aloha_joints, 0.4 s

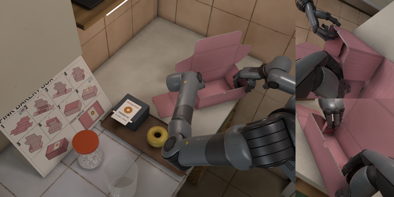R joints -10 31 -25 118 14 -58 12, 466 -195 956, 2 -2 -100, 94 35 2, 32, tips 17 24 124, 26 71 124, 6 75 124, -13 40 65. L joints 31 27 -46 84 72 -45 -84, 587 -2 945, 49 -20 -85, 27 96 -7, 0, tips 16 -41 122, 24 -55 124, 6 -53 123, -14 -43 57. Torso joints 850. Base. Camera -93 639 1995, 54 -32 -78, -51 -86 1
[0.545, 0.480, -0.809, 1.472, 1.259, -0.777, -1.464, 0.00, 0.016, -0.041, 0.122, 0.024, -0.055, 0.124, 0.006, -0.053, 0.123, -0.014, -0.043, 0.057, -0.175, 0.533, -0.430, 2.065, 0.250, -1.011, 0.211, 0.33, 0.017, 0.024, 0.124, 0.026, 0.071, 0.124, 0.006, 0.075, 0.124, -0.013, 0.040, 0.065, 0.850, 0.000, 0.000, 0.000]

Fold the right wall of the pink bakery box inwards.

[0.556, 0.462, -0.817, 1.425, 1.275, -0.782, -1.484, 0.00, 0.021, -0.068, 0.109, 0.023, -0.039, 0.117, 0.006, -0.040, 0.117, -0.013, -0.043, 0.057, -0.167, 0.446, -0.458, 2.032, 0.027, -1.103, 0.343, 0.39, 0.017, 0.019, 0.124, 0.026, 0.074, 0.124, 0.006, 0.073, 0.124, -0.013, 0.040, 0.066, 0.849, 0.000, 0.000, 0.000]
